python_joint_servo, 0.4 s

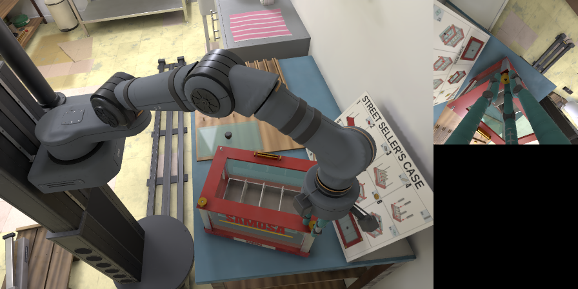R joints -2 33 59 60 -20 73 140, 632 -242 202, 0 0 -100, -19 -98 0, 22. Torso joints 879. Base. Camera 441 -501 875, -3 63 -77, 99 -8 -10
arm.servo_j([-0.041, 0.581, 1.022, 1.042, -0.351, 1.274, 2.439])
arm.gripper.move(0.022)
torso.move(0.879)
base.move(0.000, 0.000, 0.000)

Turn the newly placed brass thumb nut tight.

arm.servo_j([-0.088, 0.639, 1.041, 1.001, -0.360, 1.302, 2.839])
arm.gripper.move(0.037)
